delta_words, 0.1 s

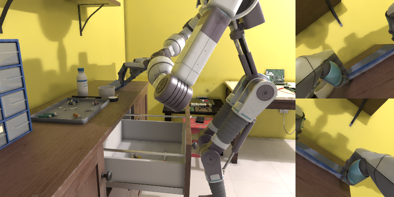R -103 241 1546, -51 86 6, -85 -51 14, 0, tips 22 47 154, 32 65 156, 7 64 155. L -145 242 1304, -52 85 9, 84 53 -14, 0, tips 21 -46 154, 28 -65 155, 8 -64 156. Camera 520, 0 26 97, 100 1 0

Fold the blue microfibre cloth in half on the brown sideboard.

R right 21 down 19 near 3 tipleft 2t503534485i497476489m500490494 L right 21 down 18 near 4 tipleft 2t504466486i501523490m499513493
